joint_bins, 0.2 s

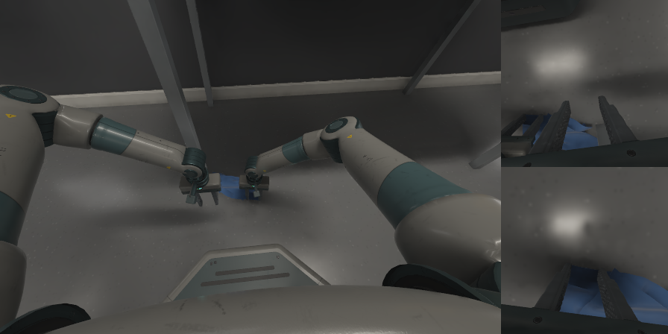R joints 68 11 -125 72 -104 48 -97, 556 -66 14, 0 0 -100, 16 99 0, 47. L joints 85 26 -126 113 -112 57 -85, 471 124 182, 0 0 -100, 0 100 0, 51. Torso joints 170. Base. Head -6 54. Camera 126 -7 885, 58 -6 -82, -10 -100 0

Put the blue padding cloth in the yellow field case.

128 127 127 128 126 128 131 80 128 128 128 128 128 128 128 102 128 128 128 128 128 128
